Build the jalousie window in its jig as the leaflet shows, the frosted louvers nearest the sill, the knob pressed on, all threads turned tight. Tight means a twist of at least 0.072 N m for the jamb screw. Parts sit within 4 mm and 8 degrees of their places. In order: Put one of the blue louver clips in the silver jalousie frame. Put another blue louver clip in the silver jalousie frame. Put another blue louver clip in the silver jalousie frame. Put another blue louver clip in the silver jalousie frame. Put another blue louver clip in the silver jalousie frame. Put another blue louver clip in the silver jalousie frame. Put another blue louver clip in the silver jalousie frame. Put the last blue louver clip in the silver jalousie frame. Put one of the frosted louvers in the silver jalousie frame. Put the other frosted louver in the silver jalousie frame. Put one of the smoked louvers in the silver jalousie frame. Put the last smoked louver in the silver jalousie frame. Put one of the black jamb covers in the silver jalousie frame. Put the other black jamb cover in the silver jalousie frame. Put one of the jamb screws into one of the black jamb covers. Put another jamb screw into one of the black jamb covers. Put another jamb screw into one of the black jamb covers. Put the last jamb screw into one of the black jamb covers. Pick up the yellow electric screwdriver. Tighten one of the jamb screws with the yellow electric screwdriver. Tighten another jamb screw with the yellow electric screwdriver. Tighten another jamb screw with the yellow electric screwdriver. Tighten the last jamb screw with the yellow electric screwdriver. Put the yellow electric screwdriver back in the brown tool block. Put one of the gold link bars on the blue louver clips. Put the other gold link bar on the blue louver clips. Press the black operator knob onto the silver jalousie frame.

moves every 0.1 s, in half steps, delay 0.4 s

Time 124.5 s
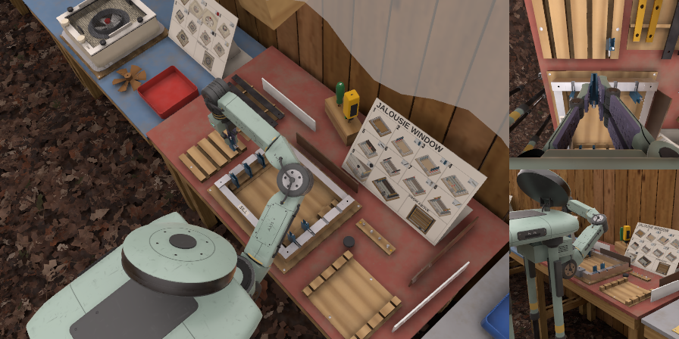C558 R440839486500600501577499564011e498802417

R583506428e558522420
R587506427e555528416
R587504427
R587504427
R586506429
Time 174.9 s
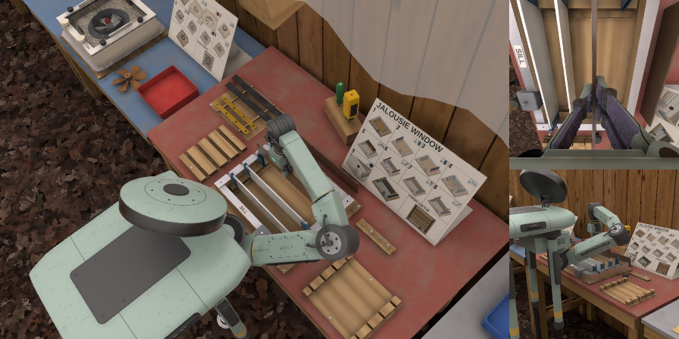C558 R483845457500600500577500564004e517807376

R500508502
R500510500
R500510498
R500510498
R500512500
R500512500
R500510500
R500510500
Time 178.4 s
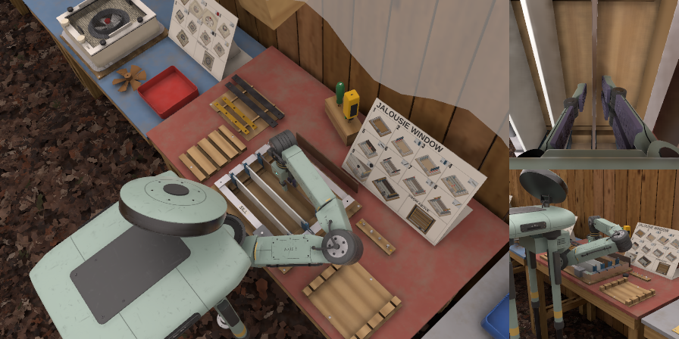C558 R483865457500600500577500564024e520815375

R562462545
R574492555
R576518556
R574532555
R574536555
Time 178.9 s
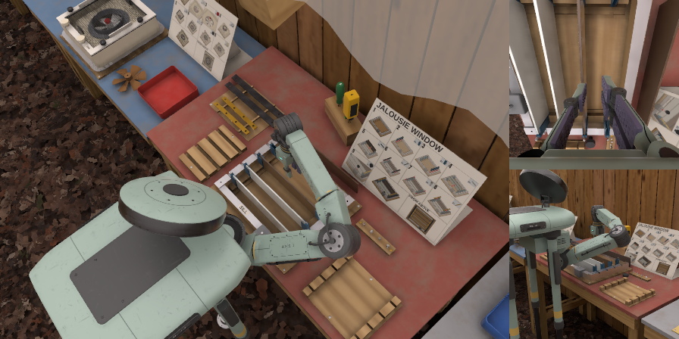C558 R492848463500600500576501565024e519809380

R567536550
R555534542502498498500
R539528530
R525522518
R513514508
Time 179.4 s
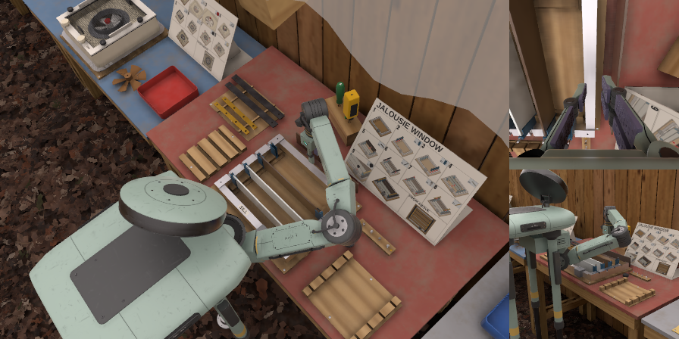C558 R509854477499600499576501565024e521813389

hold
hold
hold
R500514500
R500530502
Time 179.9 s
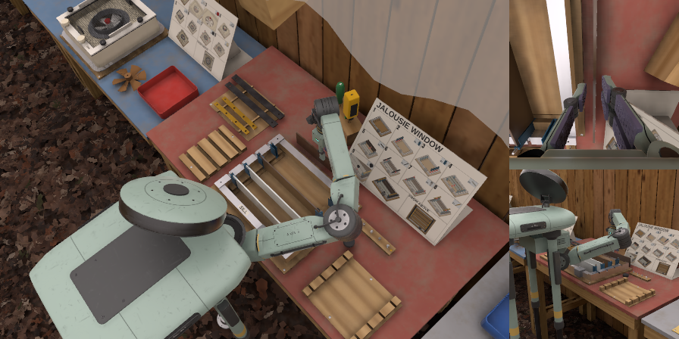C558 R517860482500600499576501566024e523817394

R500540502
R498540500
R500532498
R500524500
R500514500
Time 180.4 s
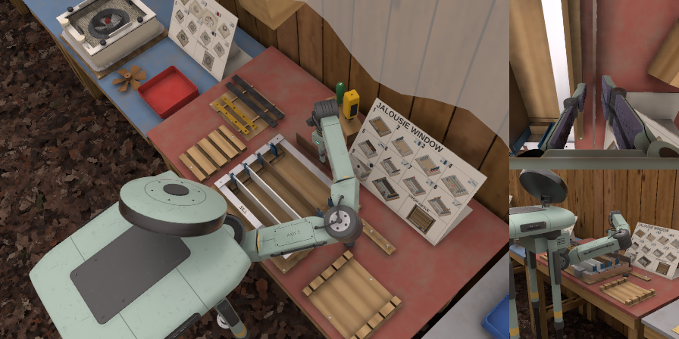C558 R517864483500600500576500566024e523818394

hold
hold
R500498500500500500476
hold
hold
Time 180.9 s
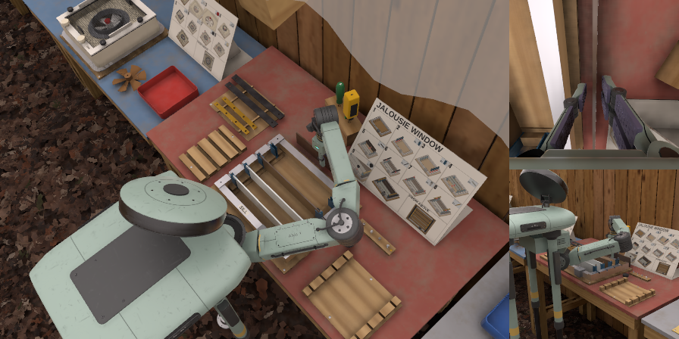C558 R517871483500600500576500566024e524822394

hold
hold
hold
hold
hold
hold
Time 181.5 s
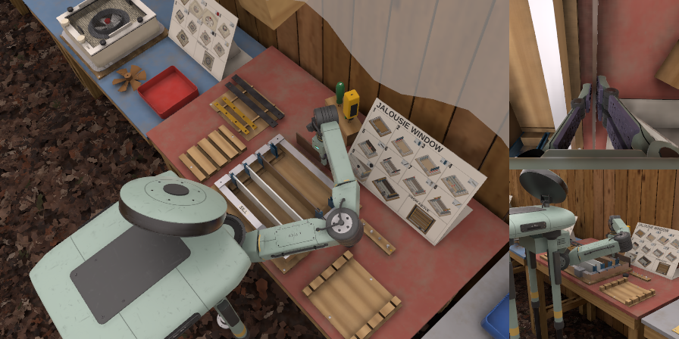C558 R517870483500600500576500566005e524822394

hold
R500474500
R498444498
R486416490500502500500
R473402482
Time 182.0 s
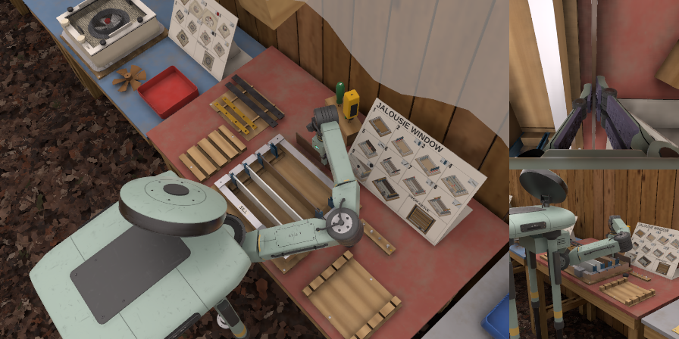C558 R517870483500600500576500566004e524822394

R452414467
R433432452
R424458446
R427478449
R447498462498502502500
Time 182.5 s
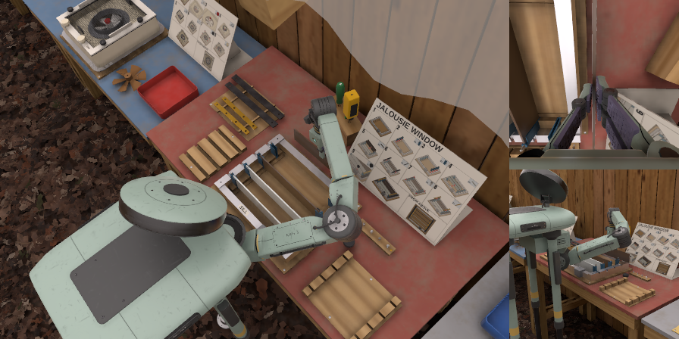C558 R513852480500600500576500565006e521812392

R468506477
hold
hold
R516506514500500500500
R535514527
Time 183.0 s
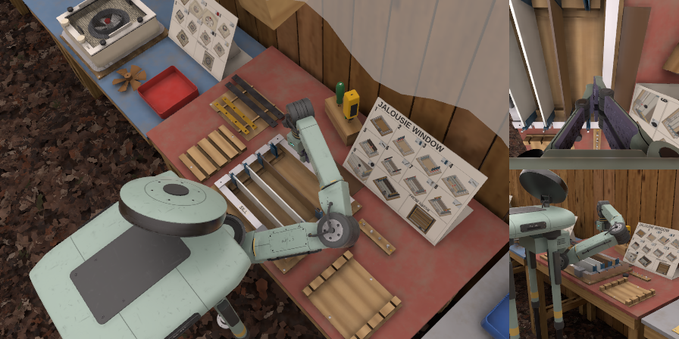C558 R497844468501600500576499565000e519807384

R553524542
R565530550
R567542550
R564556546
R549570537
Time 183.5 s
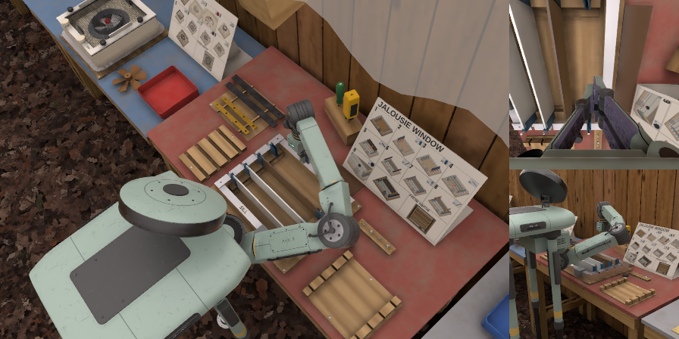C558 R500847471500600500577500564000e520809387

R535578527
R521574515
R511560506
R505548503
R502538502502500500500
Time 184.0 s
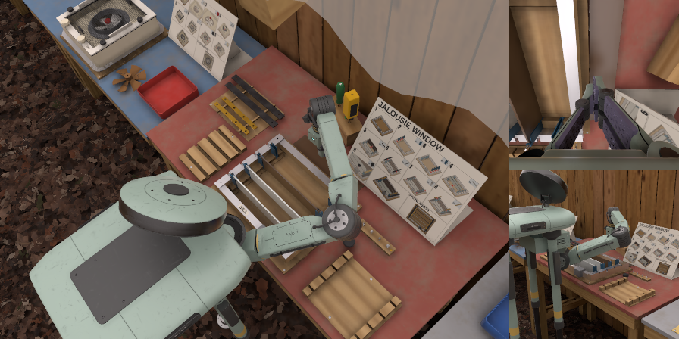C558 R516861483500600499577501564000e523818395

R502534502
R500528500
R498516500
hold
hold
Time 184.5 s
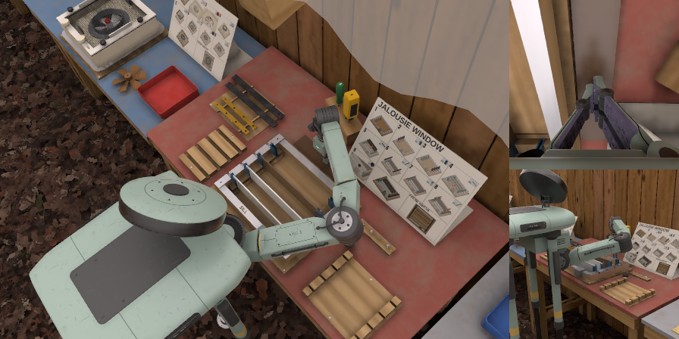C558 R518874484500600500577500564000e524823395

hold
R500502500
R500504500
R500506500
R500508500
hold
R498508502
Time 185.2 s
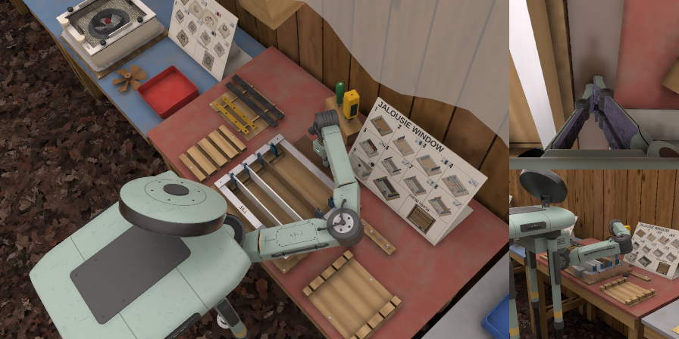C558 R518878485500600500577500564000e525825395

R488506514
R477506530
R470506537
R466506540
R466506540
R466506542
